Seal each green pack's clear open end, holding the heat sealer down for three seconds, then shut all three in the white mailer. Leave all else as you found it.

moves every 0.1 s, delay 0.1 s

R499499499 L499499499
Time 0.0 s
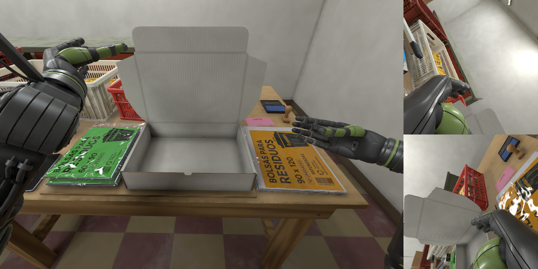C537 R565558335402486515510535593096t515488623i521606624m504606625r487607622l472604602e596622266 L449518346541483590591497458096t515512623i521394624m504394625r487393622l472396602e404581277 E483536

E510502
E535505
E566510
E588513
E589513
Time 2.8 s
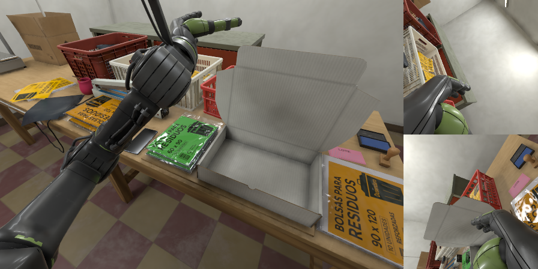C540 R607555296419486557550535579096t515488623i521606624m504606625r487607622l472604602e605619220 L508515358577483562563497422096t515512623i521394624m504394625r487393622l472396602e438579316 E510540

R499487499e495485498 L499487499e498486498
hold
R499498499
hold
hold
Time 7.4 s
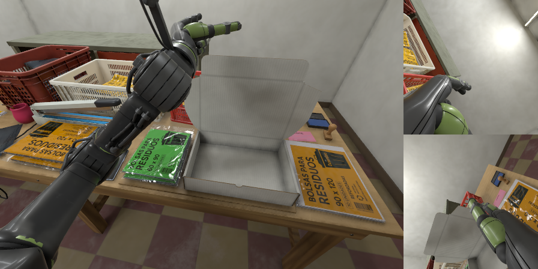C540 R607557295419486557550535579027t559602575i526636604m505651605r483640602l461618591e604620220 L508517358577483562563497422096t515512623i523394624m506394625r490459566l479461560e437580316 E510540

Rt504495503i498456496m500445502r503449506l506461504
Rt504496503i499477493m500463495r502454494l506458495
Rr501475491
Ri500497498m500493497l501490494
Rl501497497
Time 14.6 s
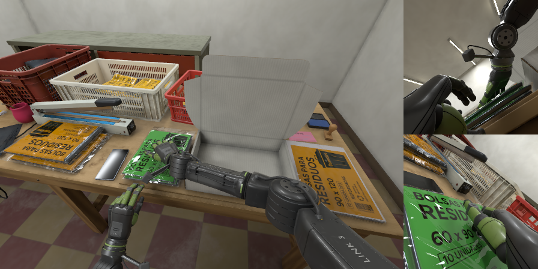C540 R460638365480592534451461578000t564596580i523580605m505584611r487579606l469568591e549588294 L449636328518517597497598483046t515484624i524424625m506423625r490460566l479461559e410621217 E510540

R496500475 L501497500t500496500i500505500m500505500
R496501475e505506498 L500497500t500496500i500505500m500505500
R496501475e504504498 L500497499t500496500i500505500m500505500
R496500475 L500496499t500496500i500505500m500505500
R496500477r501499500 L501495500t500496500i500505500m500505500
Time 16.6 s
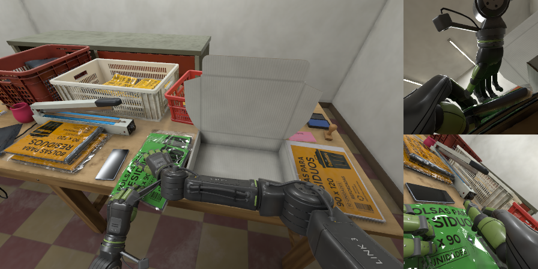C540 R459629345480592533451461578000t564596580i523580605m505584611r487578606l469568591e557590294 L449632329518517597497598483000t515464625i524450625m507450626r490460566l479461559e410621216 E510540

Lt501484495r500500497
Lr500500497l501499498
R502498499500501501500 L501497500l501499498
R507493499501501501500 L501491502499500500500r500500497l500500498
R514486499503502502500 L502484504498500500500r500500497l500500498e496497499
R523476499505504503500 L503473507496500501500m498508496l500500498
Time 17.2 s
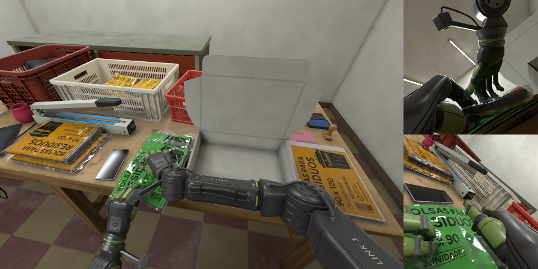C540 R460628345480592534452460579000t564596580i523580605m505584611r487578606l469568591e558590294 L449630330518518597497598482000t515462625i525451625m508450626r490460561l479460555e410621216 E510540

R531469499506506504500 L504464510495500501500r500499497l500499498
R537465499507506504500e532493499 L505458513494500501500l500499498
R540466499507506504500e535491498 L505456517494499501500
R544471500506505503500e537492494 L505455522494499501500r499499499l500499499
R547476501505504502500e541492491 L506455526494500501500
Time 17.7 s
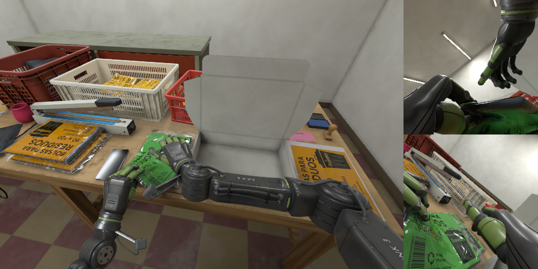C540 R476613345478586546463449577000t564596580i523580605m505584611r487578606l469568591e574588293 L451612337517528595496596473000t516462625i525451625m507450626r490459557l479459552e415623215 E510540

R549481501503503501500e542491488 L507457529494501502500
R552483501503503501500e544491484 L508457531494501502500r500499499e573522558
R552483501503503501500e543490480 L508456530493500501500e547509567
R550484501503503501500e542489477 L506455527492500501500r500499499e518500569
R550483501503503501500e541488474 L504452524492500501500e498493573
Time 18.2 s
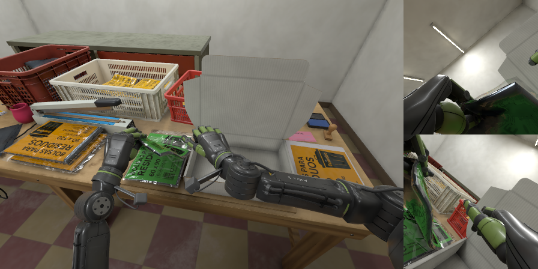C540 R503602346478581554470442576000t564596580i523580605m505584611r487578606l469568591e596583285 L454589353517539591492592462000t517461625i525451625m507452626r490458556l478458551e447636239 E510540

R550484500503503501500e539487471 L506450521492500501500e484485573
R551484500503502501500e537487468 L511451520493499501500e478477570
R552483500503502501500e535486466 L517453521494499501500e477469567
R551483500503503501500e531485465 L523457523495500501500e487465561
R550484501503503501500e527485465 L527460524495500501500e496461555
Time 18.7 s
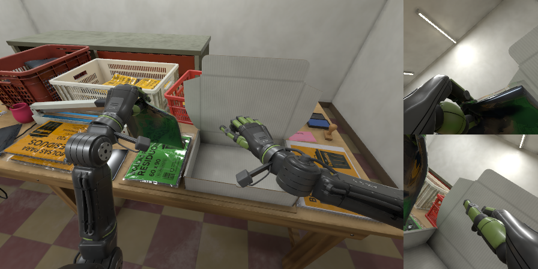C541 R531593348479578559475437573000t564596580i523580605m505584611r487578606l469568591e618576269 L460565366515552584491586449000t516461625i525450625m507451626r490457556l478458551e440626278 E510540

R545486500503502501500e522487467 L528463523496500500500e507462547
R539487500503502501500 L526466521497500500500e508463539
R526491499 L520474514498500500500e501470528
R513494499501501500500 L511482508499500500500
R504497499 L503492504499500500500
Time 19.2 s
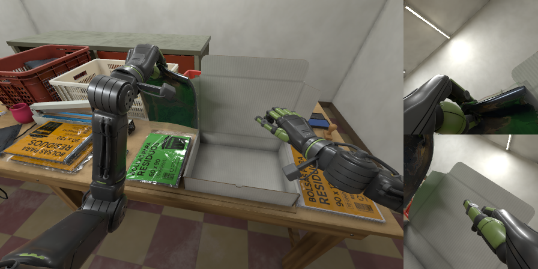C541 R553587349480574564479433571000t564596580i523580605m505584611r487578606l469568591e628569253 L472547378514558580490581442000t517461625i525450625m507452626r490457556l478458551e440606301 E510540

hold
hold
L499498498
L500498498501500500500
hold
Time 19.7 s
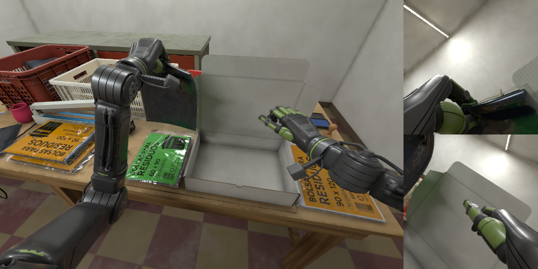C541 R554586349481574564479433571000t564596580i523580605m505584611r487578606l469568591e629569252 L474545379514559579490580441000t517461625i525450625m507452626r490457556l478458551e441604303 E510540

R498499499
hold
R498499499
hold
hold
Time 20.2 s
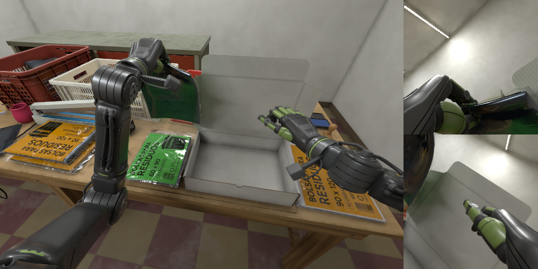C541 R554586349481574564479433571000t564596580i523580605m505584611r487578606l469568591e629569252 L474545379514559580490581442000t517461625i525450625m507452626r490457556l478458551e441604303 E510540

hold
B500503500
B499510500
B499518500
L494499499 B498526500
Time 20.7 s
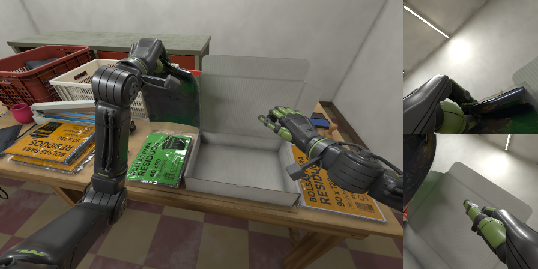C541 R554586349480574564479433571000t564596580i523580605m505584611r487578606l469568591e628569252 L474545379514559580490581442000t517461625i525450625m507452626r490457556l478458551e440604303 E510540

B497534501
B497541501
B497548501
B496553500
B495558500
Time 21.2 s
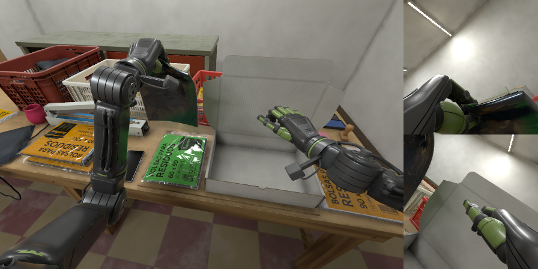C540 R553586349480574564479433571000t564596580i523580605m505584611r487578606l469568591e628569253 L473545379514559580490581442000t517461625i525450625m507452626r490457556l478458551e440604303 E510540

B495562501
B496564501
B495567501
B495568500
B495568500
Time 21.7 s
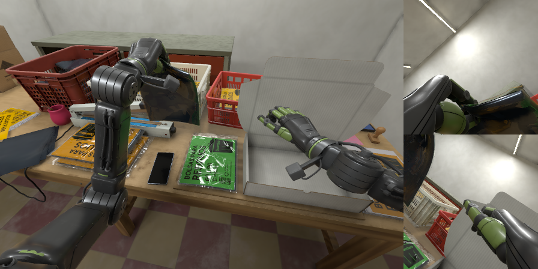C541 R554586349481574564479433571000t564596580i523580605m505584611r487578606l469568591e629569252 L474545379514559580490581442000t517461625i525450625m507452626r490457556l478458551e441604303 E510540

B495568501
B495565501
B495563501
B496559500
B496554501
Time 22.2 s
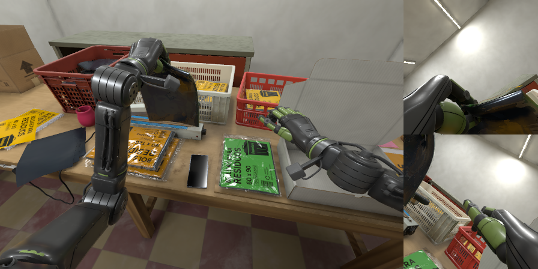C541 R554586349481574564479433571000t564596580i523580605m505584611r487578606l469568591e629569252 L474545379514559580490581442000t517461625i525450625m507452626r490457556l478458551e442604303 E510540

B496549501
B497542500
B498536500
B498528500
B498520500
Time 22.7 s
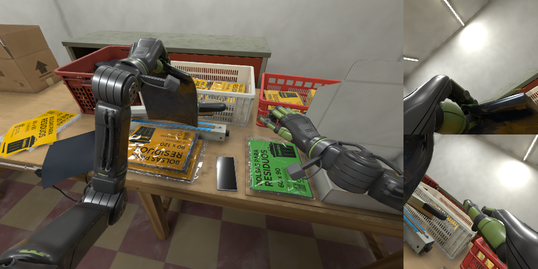C541 R554586349481574564479433571000t564596580i523580605m505584611r487578606l469568591e630569252 L474545379514559580490581442000t517461625i525450625m507452626r490457556l478458551e442604303 E510540

B499512500
hold
hold
B500500500
hold
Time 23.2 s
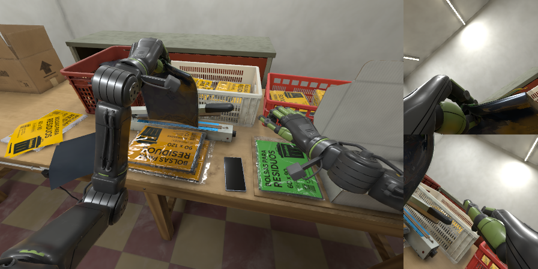C541 R554586349481574564479433571000t564596580i523580605m505584611r487578606l469568591e629569252 L474545379514559580490581442000t517461625i525450625m507452626r490457556l478458551e442604303 E510540

hold
hold
hold
hold
hold
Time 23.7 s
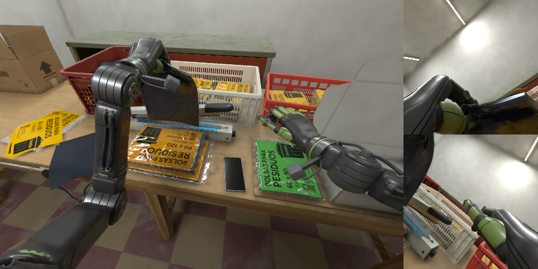C541 R554586349481574564479433571000t564596580i523580605m505584611r487578606l469568591e629569252 L474545379514559580490581442000t517461625i525450625m507452626r490457556l478458551e441604303 E510540

L501501506
L502504516
L505509529500500500500
L507513538499500500500
L508517541
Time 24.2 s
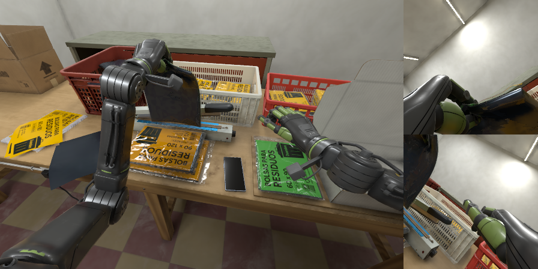C540 R554586349481574564479433571000t564596580i523580605m505584611r487578606l469568591e629569252 L475548387514559579490581442000t517461625i525450625m507452626r490457556l478458551e442604304 E510540

L507520538499500500500e500495504
L504524525
L500526510499500500500
L498528491
L495527477
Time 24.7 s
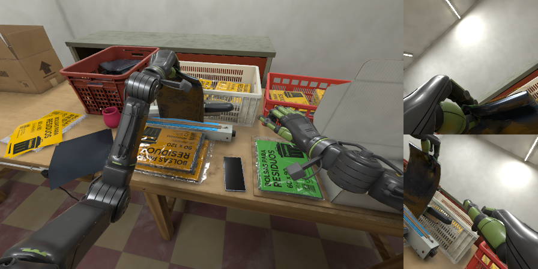C541 R554586348481574564479433571000t564596580i523580605m505584611r487578606l469568591e629569252 L478561403513562578490579439000t517461625i525450625m507452626r490457556l478458551e443603304 E510540

L493529469
L492529465
L492531464
L492535465
L493538468
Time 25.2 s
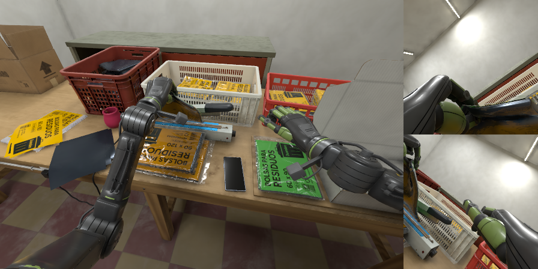C540 R554586349481574564479433571000t564596580i523580605m505584611r487578606l469568591e629569252 L475576387514561578490579440000t517461625i525450625m507452625r490457556l478458551e438619288 E510540

L494539471
L494540473
L495541476500499500500
L496541481
R499499500 L497541485e495507465
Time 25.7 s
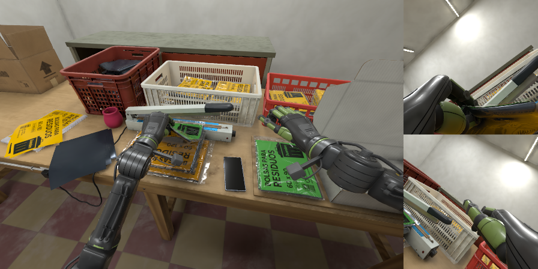C540 R554586349481574564479433571000t564596580i523580605m505584611r487578606l469568591e629569253 L472598372514561578490579439000t517461625i525450625m507452625r490457556l478458551e435631264 E510540

R497499503 L499536495
R493500509499501500500 L500531506
R486502521499502500500 L503522518499500501500
R480504532498502499500 L505513527
R474505540498503499500 L505506530499500500500
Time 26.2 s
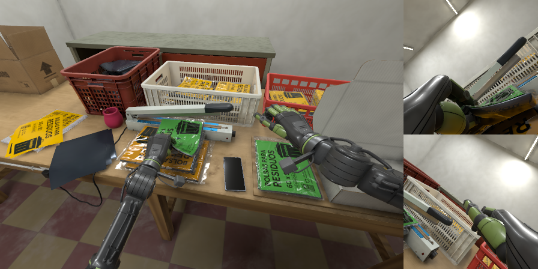C540 R551587354481575564480433572000t564596580i523580605m505584611r487578606l469568591e626571259 L472617372513562578489579439000t517461625i525450625m507452625r490457556l478458551e436634255 E510540

R471505544498504499500e466504545 L504503526
R470504545498504499500e463500543 L502500513
R471503545498503499500e460498540 L499499499
R471504543498503499500e458499536 L497499485
R472506542498503499500e455500533 L495499475
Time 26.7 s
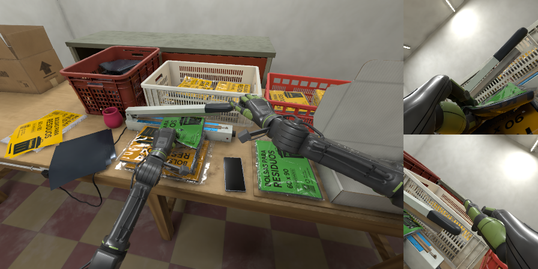C541 R536590377486578561483438576000t564596580i523580605m505584611r487578606l469568591e608572281 L474620381513563577489578438000t518461625i525451625m507452625r490457556l478458551e439632262 E510540

R475508538498503500500e457500527 L494499469
R477511534498502500500 L493499467
R479512529 L494499467
R482513525499500500500 L495499469
R488510517499500500500 L496499477
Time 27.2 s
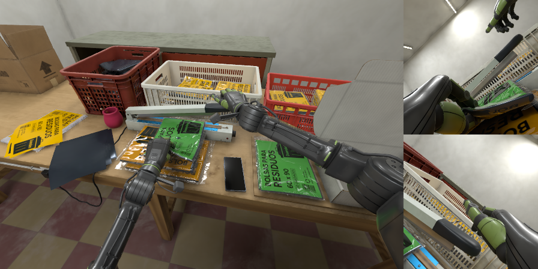C541 R522596397489581558486441580000t564596580i523580605m505584611r487578606l469568591e585571294 L472619366513562577489578438000t516461625i525451625m507451626r490457556l478458551e435634248 E510540

R493506511 L498500485
R497502505 L500499492
R500500501500500500500
L501499499499500500500
hold
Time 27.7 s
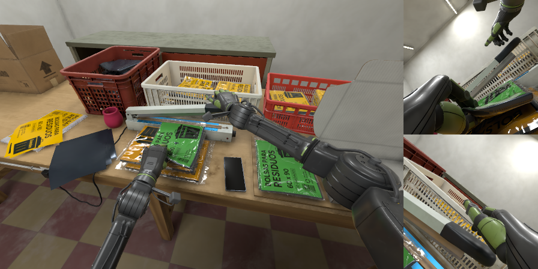C541 R518600403489582556486443581000t564596580i523580605m505584611r487578606l469568591e577572297 L470620359513562577489578438000t516461625i525451625m507450626r490457556l478458551e434634241 E510540

L500498499
hold
hold
hold
R502499499
L500498498
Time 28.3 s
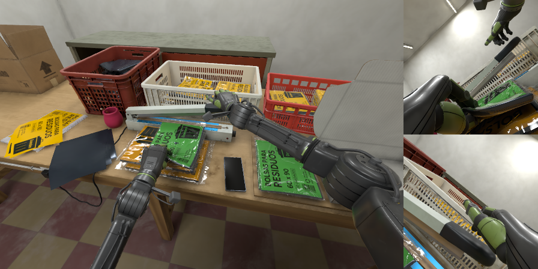C541 R518600403489582556486443581000t564596580i523580605m505584611r487578606l469568591e577572297 L470620359513563576490578438000t516461625i525451625m507450626r490457556l478458551e434634241 E510540

hold
hold
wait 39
R500503498 L501499501
R499508498 L501499503
R499515499 L501499504
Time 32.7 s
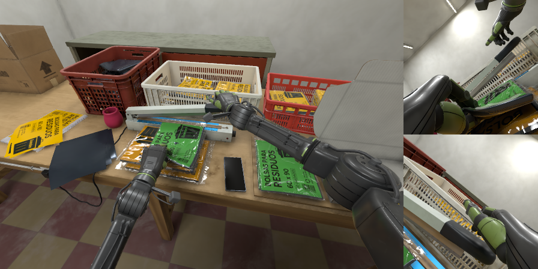C541 R519601403489582556485443581000t564596580i523580605m505584611r487578606l469568591e577572297 L470620359513563576490578438000t516461625i525451625m507450626r490457556l478458551e434634242 E510540

R499520499500501499500 L500499504500501500500
R500530499
R499535500m500499500r500498501e493515496 L500499501
R499533499
R499531499m500498501r500498501 L501499500
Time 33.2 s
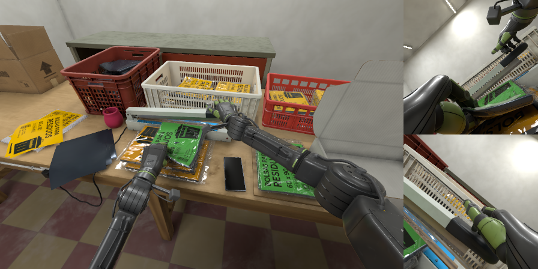C540 R518612404491581558486442580000t564596580i523580605m505586610r487580605l469568591e574579297 L470619361514563576489578438000t516461625i525451625m507450626r490457556l478458551e433634244 E510540

R499528499r500498501
R499524499m501497501r500498501
R499519499r500498501
R499517499m501496502
Rr500497501
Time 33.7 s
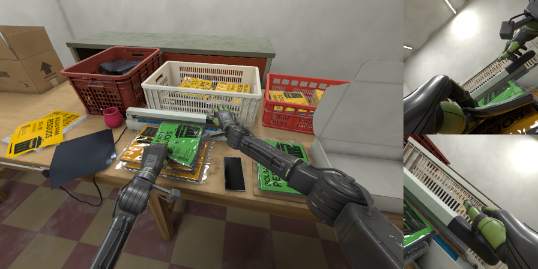C540 R518619404491580559486441579000t564596580i523580605m505586610r486579605l469568591e571584296 L470619361514563576489578438000t516461625i525451625m507450626r490457556l478458551e433634245 E510540

R499514499497499501500m501495502
Rm501494502
hold
Rm501493502r501496501
hold
Rm501492502 L500500502
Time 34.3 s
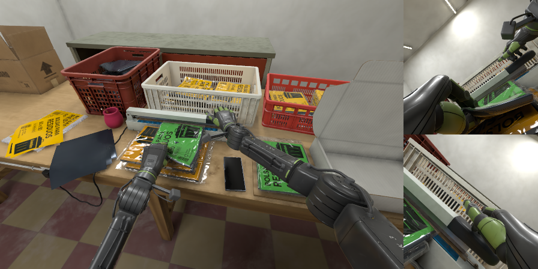C540 R518619404491580559486440579000t564596580i523580605m505587610r486579606l469568591e571585296 L470619361514563577489578438000t516461625i525451625m507450626r490457556l478458551e433634245 E510540

L500501503
Rm500492502
Rm500492502
Rm500491502r501496500
hold
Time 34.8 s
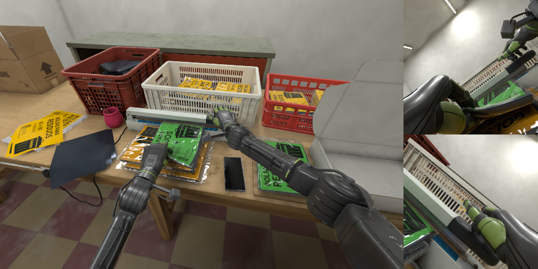C540 R518619404490580559486440579000t564596580i523580605m505586611r487579606l469568591e571585296 L470620362514563577489578438000t516461625i525451625m507450626r490457556l478458551e433634245 E510540

hold
hold
Rm501491501
hold
Rm501490501r500498500
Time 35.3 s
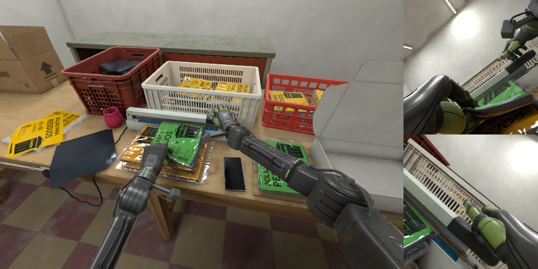C540 R518619404490580559486440579000t564596580i523580605m505586611r487578606l469568591e571585296 L470620362514563577489578438000t516461625i525451625m507450626r490457556l478458551e433634245 E510540

hold
hold
hold
hold
Rm501489501
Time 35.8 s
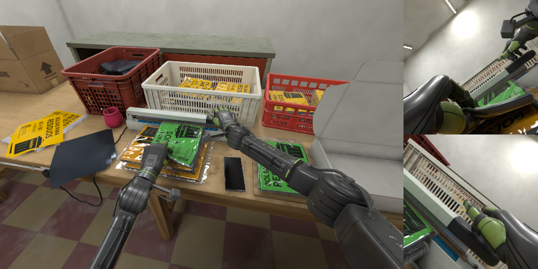C540 R518619404490580559486440579000t564596580i523580605m505586611r487578606l469568591e571585296 L470620362514563577489578438000t516461625i525451625m507450626r490457556l478458551e433634245 E510540

hold
Rr499499500
hold
hold
hold
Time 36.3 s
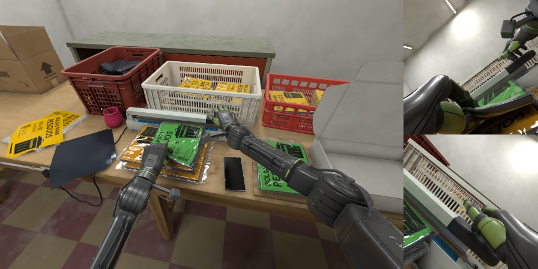C540 R518619404490580559486440579000t564596580i523580605m505585611r487578606l469568591e571585296 L470620362514563576489578438000t516461625i525451625m507450626r490457556l478458551e433634245 E510540

Rm501488501
hold
Rr500500501
hold
hold
